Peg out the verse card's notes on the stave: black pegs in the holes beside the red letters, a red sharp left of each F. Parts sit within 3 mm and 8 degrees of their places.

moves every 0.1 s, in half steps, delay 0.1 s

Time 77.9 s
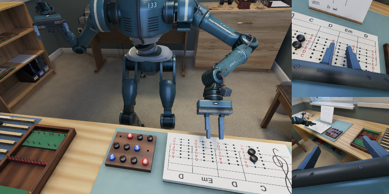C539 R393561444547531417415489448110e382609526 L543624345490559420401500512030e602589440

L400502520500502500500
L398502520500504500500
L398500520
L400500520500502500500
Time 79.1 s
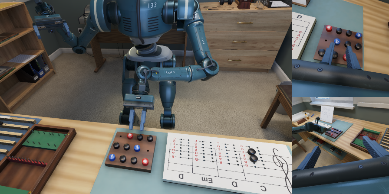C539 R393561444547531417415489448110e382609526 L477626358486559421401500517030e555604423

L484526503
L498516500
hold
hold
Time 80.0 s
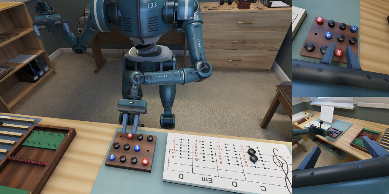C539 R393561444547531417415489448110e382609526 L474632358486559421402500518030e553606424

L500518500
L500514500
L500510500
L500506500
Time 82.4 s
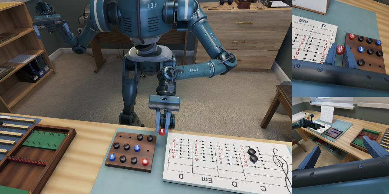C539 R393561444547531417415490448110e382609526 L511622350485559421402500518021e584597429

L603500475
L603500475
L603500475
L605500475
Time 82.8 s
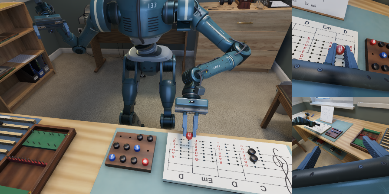C539 R393561444547531417415490448110e382609526 L534622344485559421402500518021e599589437

L603500475
L605500475
L603502475
L592514480
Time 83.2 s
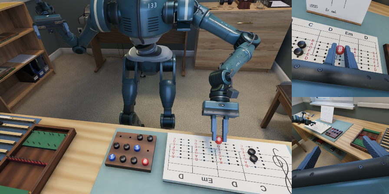C539 R393561444547531417415489448110e382609526 L557623339485559421402500518021e608581443

L572526484
L543530489
L516526497
L502516500
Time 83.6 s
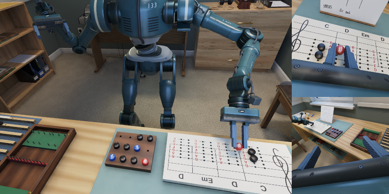C539 R393561444547531417415489448110e382609526 L568628336485559421402500518021e610581445

hold
hold
hold
L500506500
L502514500
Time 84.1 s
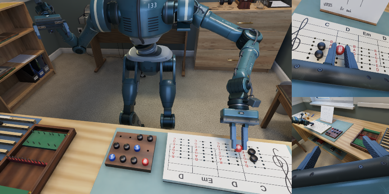C539 R393561444547531417415489448110e382609526 L568630336486559421402500518021e609581445

L502520500
L500522498
L500522500
L500524502
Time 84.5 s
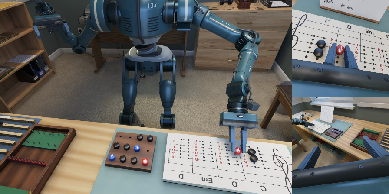C539 R393561444547531417415489448110e382609526 L568634336485559421402500518021e608583445

L500526502
L500532502
L500534502
L500536502
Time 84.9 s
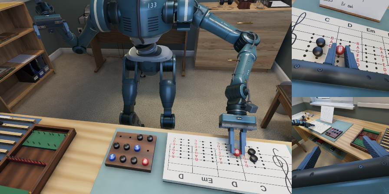C539 R393561444547531417415489448110e382609526 L568636336485558420402500518021e608585445

hold
hold
L500522502
L500514502
L500506502
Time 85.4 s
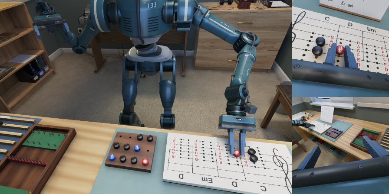C539 R393561444547531417415489448110e382609526 L568637336485558420402500518021e608585445

L500500500
hold
hold
L500498500500500500510
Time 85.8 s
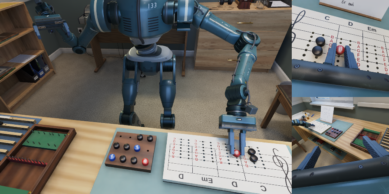C539 R393561444547531417415490448110e382609526 L568637336485559421402500518021e608584445

L500498500500500500509
hold
hold
hold
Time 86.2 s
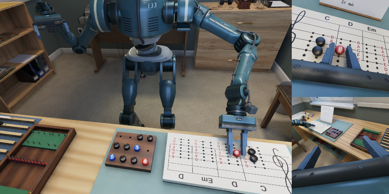C539 R393561444547531417415489448110e382609526 L568636336485559421402500518030e608584445

L500488500
L498476502
L491462504500496500500
L478456504500492500500
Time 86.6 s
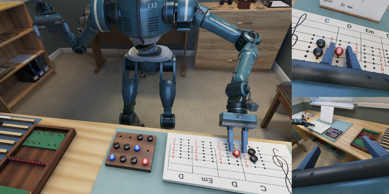C539 R393561444547531417415489448110e382609526 L567631337487559421401500517030e609582445

L455460509502484500500e486518491
L434472515502476500500
L420486518500470500500
L410492520498466500500
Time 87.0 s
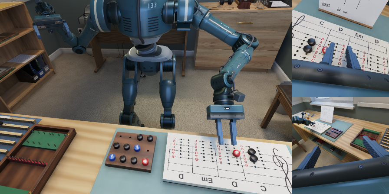C539 R393561444547531417415489448110e382609526 L554625340500560420400500500030e603589441

L407496523500464500500
L405500523500462500500
L403502525500462500500
L403502525502462500500
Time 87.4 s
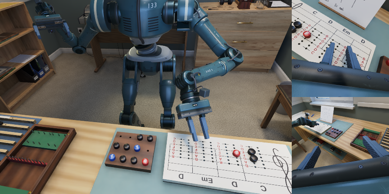C539 R393561444547531417415489448110e382609526 L532624345522559423404499472030e582600430

L405500525502462500500
L404502527500462500500
L402502528500464500500
L404502527500464500500
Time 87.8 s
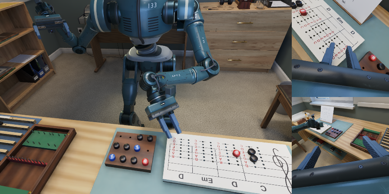C539 R393561444547531417415489448110e382609526 L511624351543560432416499446030e553603422

L413510525502468500500
L427520523502474500500
L456526513500484500500
L483526505
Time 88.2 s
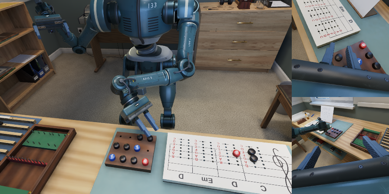C539 R393561444547531417415490448110e382609526 L495628355556560443429500430030e530601422

L498516500
hold
hold
L498508500
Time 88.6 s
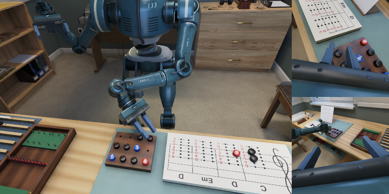C539 R393561444547531417415489448110e382609526 L495630355556560443429500430030e530602423

L498516500
L500522500
L500522500
L500520500
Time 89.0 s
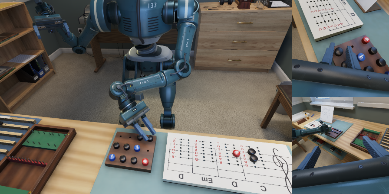C539 R393561444547531417415489448110e382609526 L495634355556560443429500430030e530602423

L500516500
L500510500
L500506500
hold
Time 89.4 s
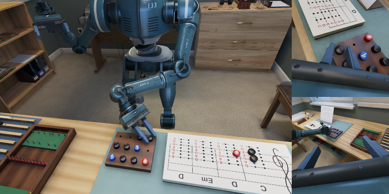C539 R393561444547531417415489448110e382609526 L495637355556560443429500430030e529603424

hold
L500502500500500500470
hold
hold
hold
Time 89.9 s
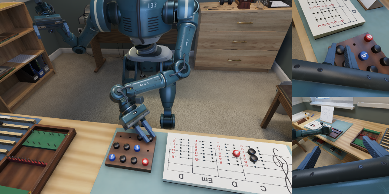C539 R393561444547531417415489448110e382609526 L495637356556559443429500430021e529603424

L500500500
L500490500
L502480500
L502468500
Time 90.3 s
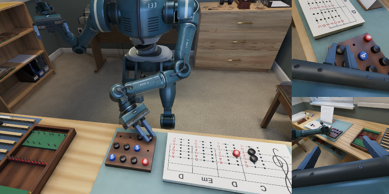C539 R393561444547531417415490448110e382609526 L495635356556560443429500430021e530603424

L505462497
L519460494
L537462491
L562472484
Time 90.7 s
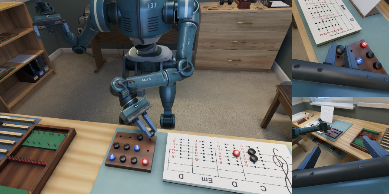C539 R393561444547531417415490448110e382609526 L499626354556560443429500430021e534601421

L579484478
L589494478
L597498475
L601500474
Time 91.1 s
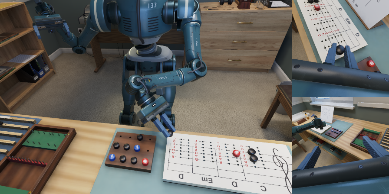C539 R393561444547531417415489448110e382609526 L519624349556560443429500430021e551602421

L599500474
L599500474
L599500474
L599500474
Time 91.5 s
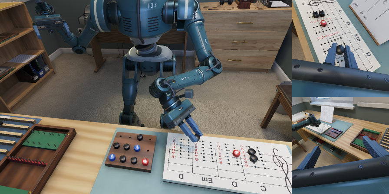C539 R393561444547531417415489448110e382609526 L541624343556560443429500430021e567601423

L597502475
L587508478
L572516482
L543522489
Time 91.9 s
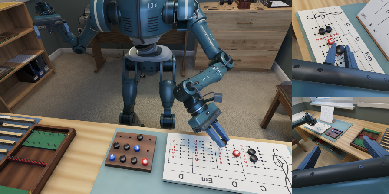C539 R393561444547531417415489448110e382609526 L560626338556560443429500430021e578599427

L515522495
L504514499
hold
hold
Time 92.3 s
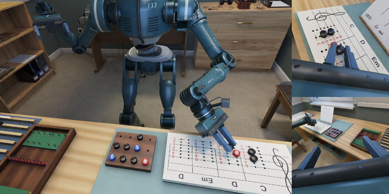C539 R393561444547531417415489448110e382609526 L562629338556560443429500430021e579599428

hold
L500506500
L500514500500498500500
L500520500
L500522502
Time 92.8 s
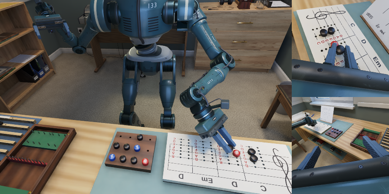C539 R393561444547531417415489448110e382609526 L562632338557560443429500429021e578600428

L500524502
L500524500
L500526500
L498530502
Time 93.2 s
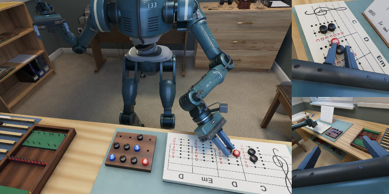C539 R393561444547531417415489448110e382609526 L562635338557559443429500429021e577601428

L498532502
L498532502
L500528502
L500526502
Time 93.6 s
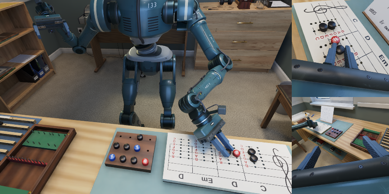C539 R393561444547530417415489448110e382609526 L562637338558558442429500429021e577602429

L500520502
L500514502
L500506502
L500500500
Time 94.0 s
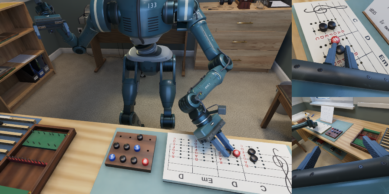C539 R393561444547531417415490448110e382609526 L562637338557559443429500429021e577602429

hold
hold
L500498502500500500510
L500498502500500500509
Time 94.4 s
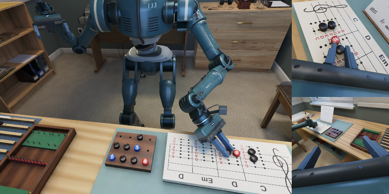C539 R393561444547531417415490448110e382609526 L562637338557559443429500429026e577602429

L500500500
hold
L500494500
L500482500
L496470501500502500500
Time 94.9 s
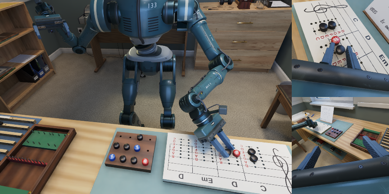C539 R393561444547531417415489448110e382609526 L562636338557560443429500429030e578601428

L486460501500504500500
L468458502500508500500
L446464505500516500500
L424476505500522500500
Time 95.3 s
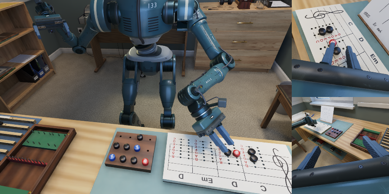C539 R393561444547531417415489448110e382609526 L557627338554560440426500433030e578599427

L409488506500524500500
L400494508500528500500
L396498509500530500500
L393500507500530500500
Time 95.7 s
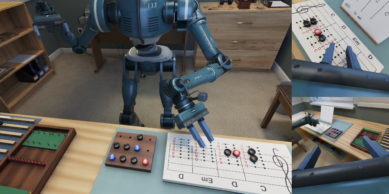C539 R393561444547531417415490448110e382609526 L536625340540560431414500450030e571601425

L393500507500530500500
L392500509500530500500
L392502511500530500500
L392502511500530500500
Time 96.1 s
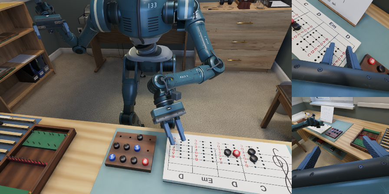C539 R393561444547531417415489448110e382609526 L512624342524559423404500471030e562602422

L394500509500530500500
L392500511500530500500
L394500511500530500500
L402506509498528502500
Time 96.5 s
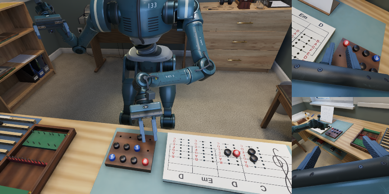C539 R393561444547531417415489448110e382609526 L488625345506559420400501493030e551601420

L414518509498524502500
L442526507500516500500
L470526504500510500500
L492520502
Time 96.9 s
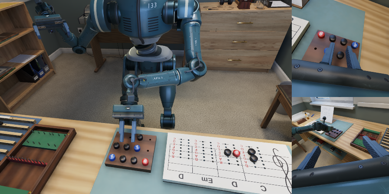C539 R393561444547531417415489448110e382609526 L472629346493559420400500509030e545602421

hold
hold
L500500500
hold
L500506500
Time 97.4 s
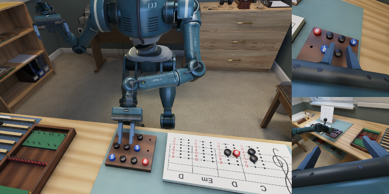C539 R393561444547531417415489448110e382609526 L472630346492559420400500510030e545602421

L500516500500498500500
L500522500
L500522500
L502518500
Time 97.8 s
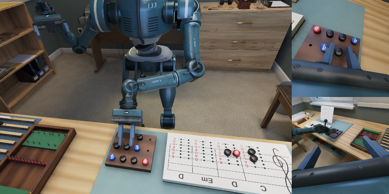C539 R393561444547531417415490448110e382609526 L472634346493559420400500509030e544603422

L502512500
L500508500
hold
hold
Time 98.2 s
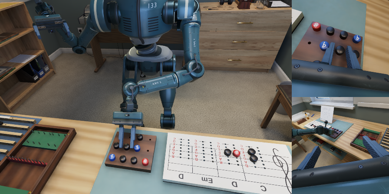C539 R393561444547531417415489448110e382609526 L472636346493559420400500509030e544604422

L500500500500500500470
hold
hold
hold
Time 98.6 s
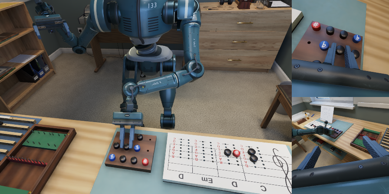C539 R393561444547531417415489448110e382609526 L472637346493559419400500509021e544604422

L500498500
L500488500
L500478500
L502470500
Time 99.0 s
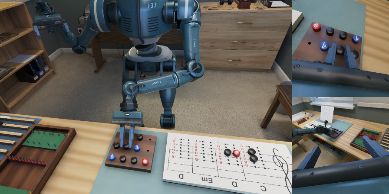C539 R393561444547531417415489448110e382609526 L472634346493559420400500509021e544603422

L506464499
L518458498
L535460499
L557470499
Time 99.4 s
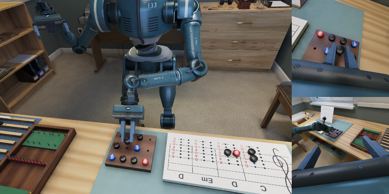C539 R393561444547531417415490448110e382609526 L476626346493559420400500509021e549601420

L577480497
L589492496
L599498496
L602500498
